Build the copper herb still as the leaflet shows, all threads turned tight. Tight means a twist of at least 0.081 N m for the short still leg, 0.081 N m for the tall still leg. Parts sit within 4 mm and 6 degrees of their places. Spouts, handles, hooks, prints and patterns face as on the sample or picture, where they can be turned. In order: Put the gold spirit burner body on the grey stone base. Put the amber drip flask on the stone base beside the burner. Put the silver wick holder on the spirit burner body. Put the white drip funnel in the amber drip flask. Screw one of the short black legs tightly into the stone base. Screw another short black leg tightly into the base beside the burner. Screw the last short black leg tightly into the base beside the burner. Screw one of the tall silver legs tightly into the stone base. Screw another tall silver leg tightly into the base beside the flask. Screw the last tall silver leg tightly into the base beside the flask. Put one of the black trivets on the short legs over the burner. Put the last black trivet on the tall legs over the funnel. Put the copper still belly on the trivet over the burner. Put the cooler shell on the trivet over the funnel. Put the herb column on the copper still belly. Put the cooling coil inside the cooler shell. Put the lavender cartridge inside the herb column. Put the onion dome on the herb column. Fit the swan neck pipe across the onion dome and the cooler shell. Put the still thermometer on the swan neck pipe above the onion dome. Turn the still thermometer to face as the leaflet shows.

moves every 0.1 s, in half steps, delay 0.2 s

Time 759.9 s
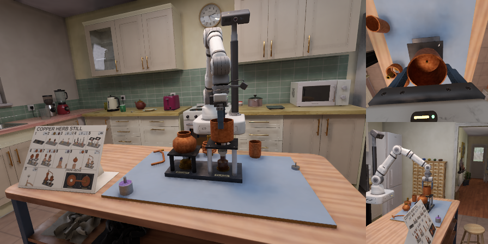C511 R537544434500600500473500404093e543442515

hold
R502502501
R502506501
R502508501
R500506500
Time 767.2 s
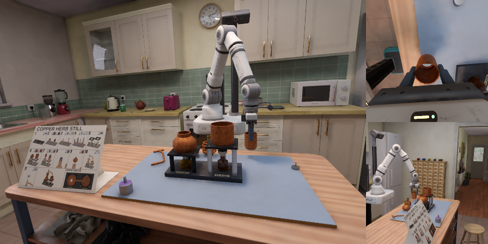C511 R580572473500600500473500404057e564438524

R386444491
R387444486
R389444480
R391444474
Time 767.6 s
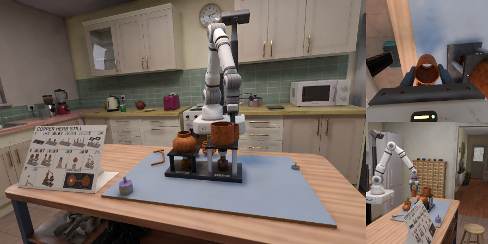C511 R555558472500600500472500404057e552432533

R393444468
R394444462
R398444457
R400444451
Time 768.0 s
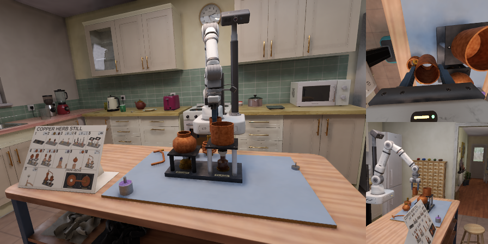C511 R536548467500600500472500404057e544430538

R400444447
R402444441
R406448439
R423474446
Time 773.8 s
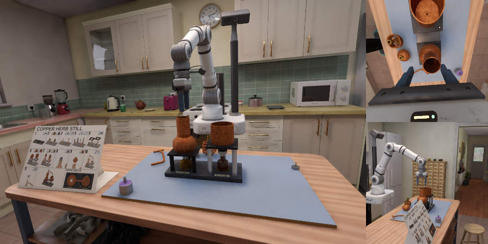C511 R502527451500600500472500404070e531435529

R575536595
R571542590
R563552581
R554562570
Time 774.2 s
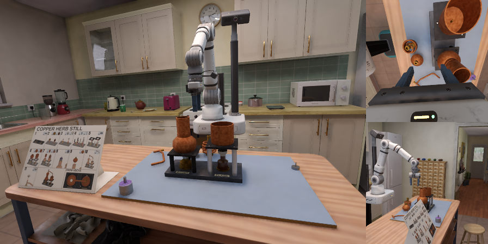C511 R516533470499600500472500404070e539428544

R542574554
R535584544
R525592530
R515590520
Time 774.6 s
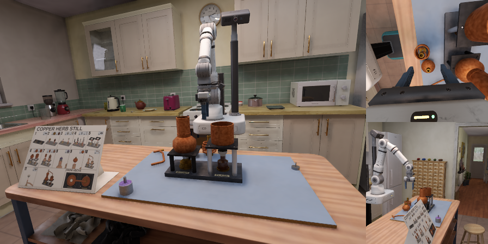C511 R527546483500600500472500404070e543426551

R507572510
R504550505
R502524501
R500508500
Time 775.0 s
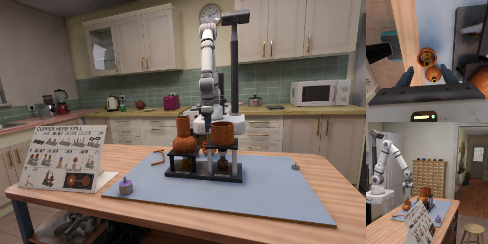C511 R530563487500600501472501404070e541429541

hold
hold
hold
R500516500500500500468
R500534500
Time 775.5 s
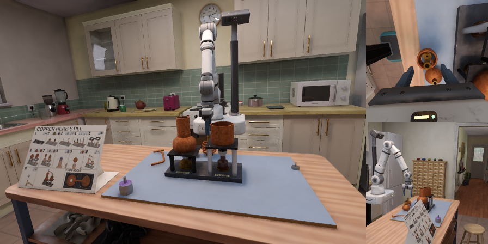C511 R530565487500600500473500404070e541430538

R500544500
R498540499
R500528500
R500516500
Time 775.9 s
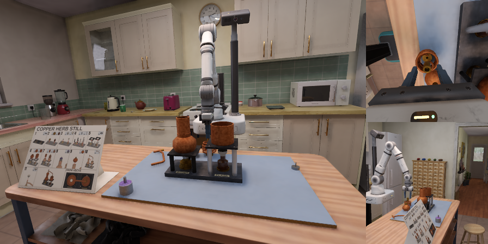C511 R530572487500600501473501404046e539432533

R500508500
hold
hold
hold
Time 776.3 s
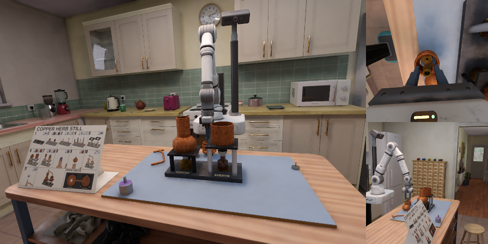C511 R530575487500600501473501404038e539434529

R500498500500500500477
hold
hold
hold
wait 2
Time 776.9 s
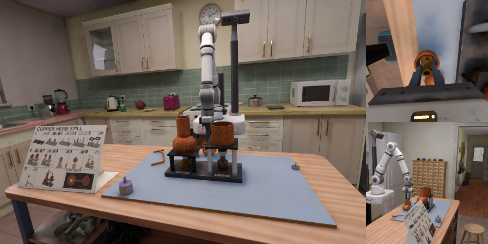C511 R530575487500600501473501404023e539434529

hold
R500500500500500500492
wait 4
R500480500
R500456500
R501426496
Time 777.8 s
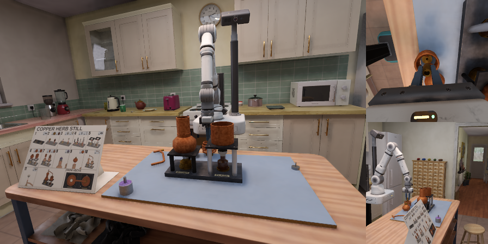C511 R530575487500600501473501404020e539434529

R501406491500498500500
R503394482500494500500
R504392473500492500500
R507396463500492500500
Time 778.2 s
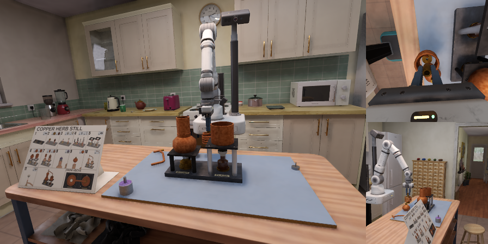C511 R530559485500600500473500404020e541429540

R507402456500490500500
R506410446500488500500
R508416437500486500500
R510422426500484500500
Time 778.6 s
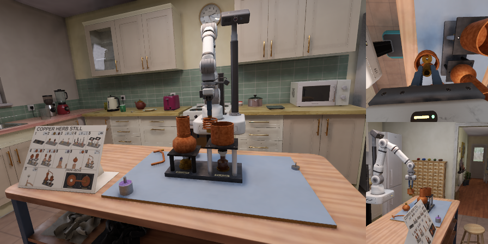C511 R531538478500600500480500402020e544426552

R512428418500482500500
R513434409500480500500
R513440402500476500500
R514446393498474499500
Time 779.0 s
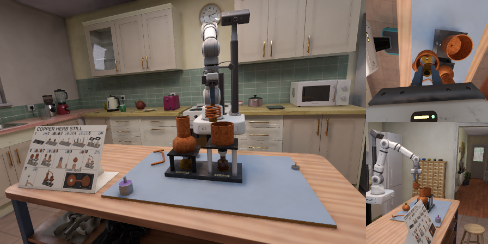C511 R533522462499600501492501400020e545427547

R514456390498476499500
R512482410498480499500
R509510435500486500500
R506528467500492500500
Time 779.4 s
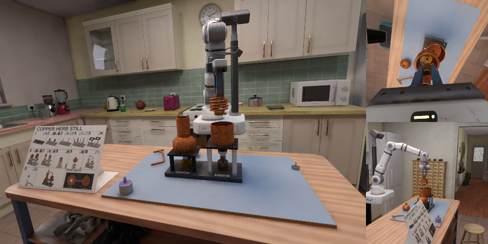C511 R536512440500600501509501400020e544432532

R502532487
R501524498497498500500
R499512502
R499504502
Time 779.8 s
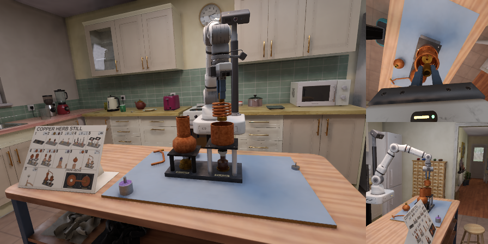C511 R537517434500600501514501401020e544437523

hold
hold
hold
hold
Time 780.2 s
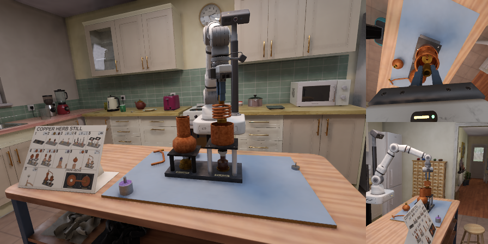C511 R537518434500600500514500401020e544437523

R502508501501506498500
R502520501501512498500
R499536502501510498500
R499548502
R500556503
R500556500
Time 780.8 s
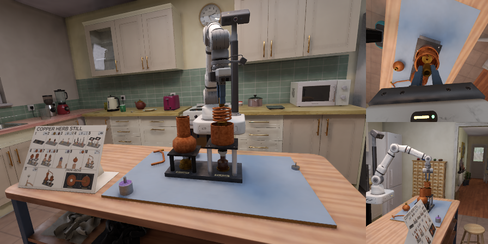C511 R537522434501600501509501400020e544437522

R500546500
R500532500
R502520501
R500514500
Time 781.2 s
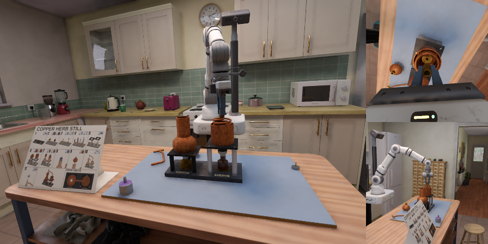C511 R537534434501600501509501400020e543439519

R500512500
R500512500
R502512501
R502510501
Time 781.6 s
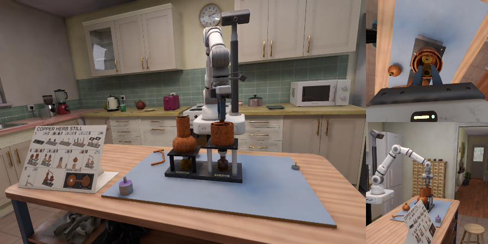C511 R537537434501600501509501400020e543440518

R499506502
hold
hold
hold
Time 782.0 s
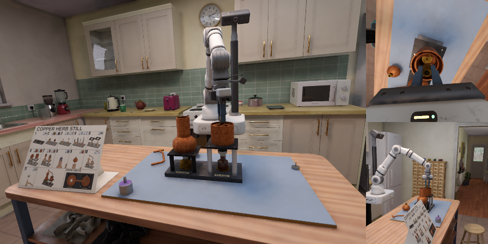C511 R537539434501600501509501400020e543441517

R500502500500500500513
hold
hold
hold
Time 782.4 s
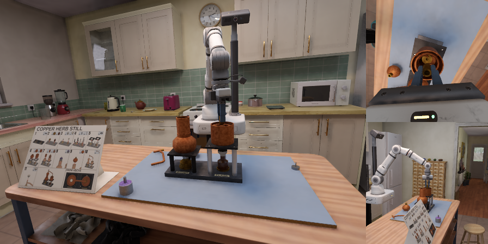C511 R537539434501600501509501400020e543441517

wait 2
R500496500
R500480500
R500464500
R502456501
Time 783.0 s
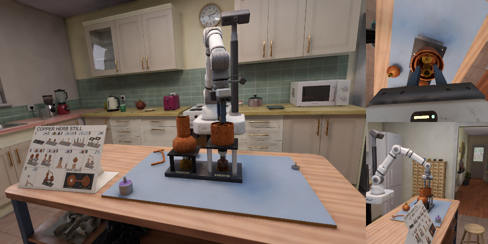C511 R537540434501600501509501400033e543441517

R502462501
R500476500
hold
hold
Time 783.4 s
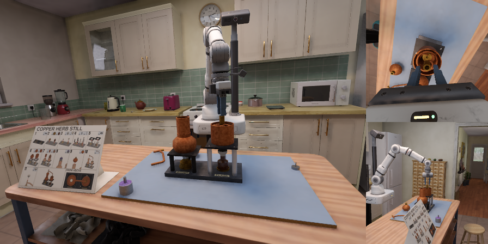C511 R537532434501600501509501400033e543439520

hold
R486500495499498502495
R467504491498494503500
R434518483497488505500
R407534476494482508500
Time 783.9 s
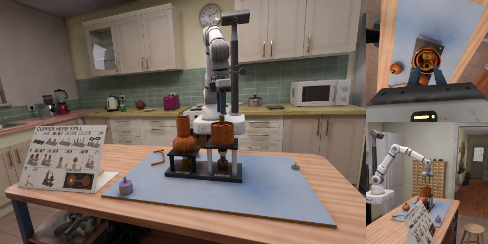C511 R536531434500600500509500400033e543439520

R387546469493478510500
R381548467492476511500
R378550468492476511500
R378550468492474511500
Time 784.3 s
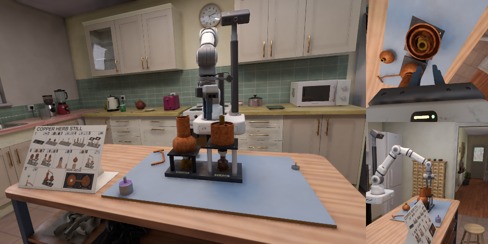C511 R522536430496600497519498402028e537442515

R378550468492476511500
R378548468494476513500
R378548468494476513500
R379548466494476513500
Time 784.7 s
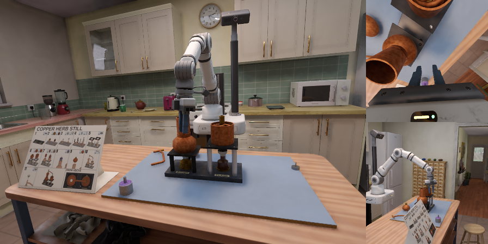C511 R494547422490599490538495408028e526450508

R378548468494476515500
R378548468494476515500
R379548466494476515500
R381550467495478514500
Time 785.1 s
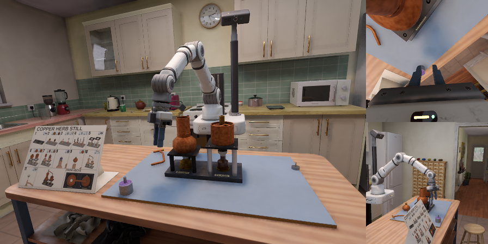C511 R469557416483597484554496416028e514462502

R399556473496480512500
R423558480498486510500
R456552486497492508500
R480540493
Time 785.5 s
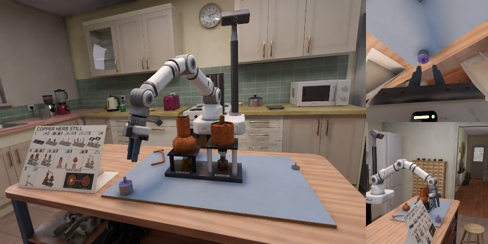C511 R446568409478595479566499425028e502478497

R497522498499498502500
R500508500
hold
hold
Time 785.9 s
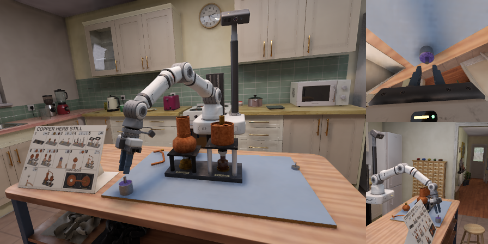C511 R440576408476594477569500428028e499486495

hold
R500512500
R500526497
R498532496
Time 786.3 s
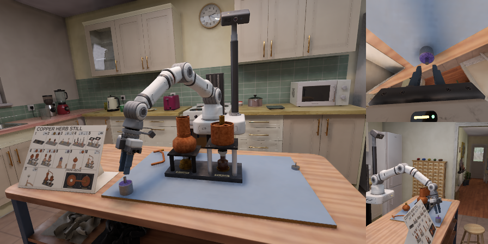C511 R440577408476594477570500428028e499486495

R496526495
R497518498
R498512499
hold
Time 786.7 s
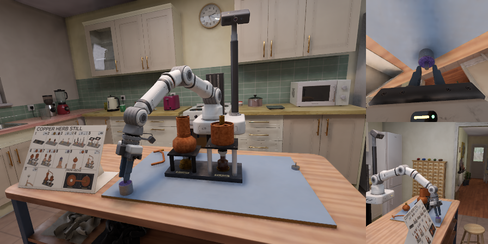C511 R439583407476594477570500428028e498490493

hold
hold
R500500500500500500480
hold
hold
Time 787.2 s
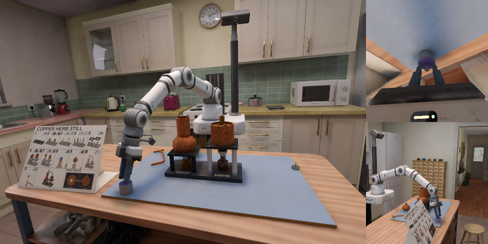C511 R439584407476594477570500428028e498491493

hold
hold
hold
hold
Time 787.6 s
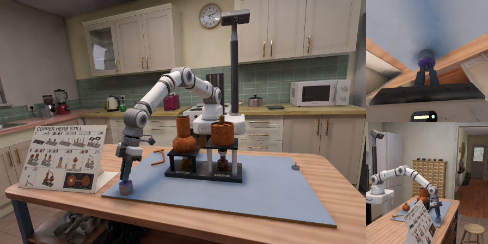C511 R439584407476594477570500428010e498491493

R500498500500500500497
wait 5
R502480504
R507460510500498500500
R527454534500490500500
R548466561500482500500
R557488575500478500500
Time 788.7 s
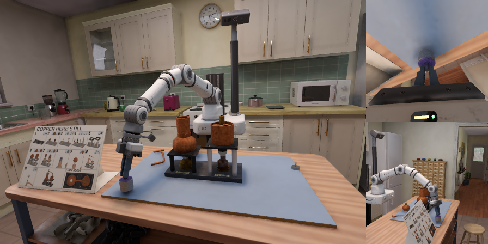C511 R440579408476594476570500429010e498488494

R555508571500478500500
R537528545501486498500
R515534520501494498500
R504528505
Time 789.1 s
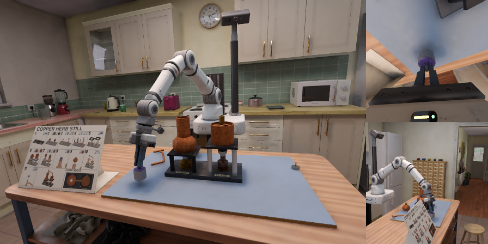C511 R450577420479594473579500439010e503470502

R500516500
hold
hold
hold
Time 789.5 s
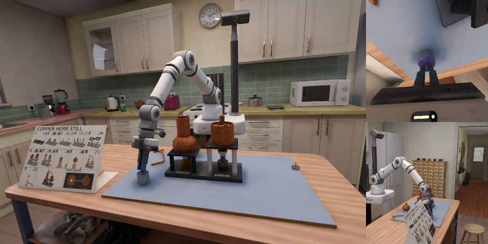C511 R452583423480594473581500441010e502470502

R500504500
R500508500
hold
hold
R500500503
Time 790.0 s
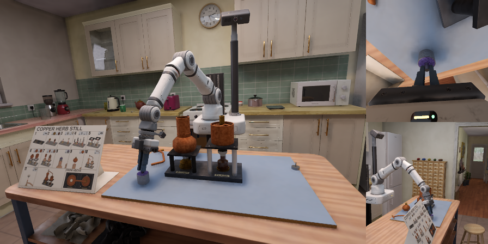C511 R452583423480594473581500441010e502471501

hold
R500500500500500500510
R500500500500500500509
hold
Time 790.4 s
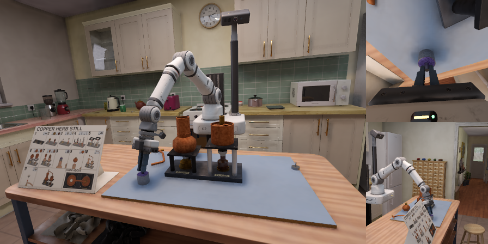C511 R452584423480594473581500441010e502471501

hold
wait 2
R500496500
R500486503
R504474505
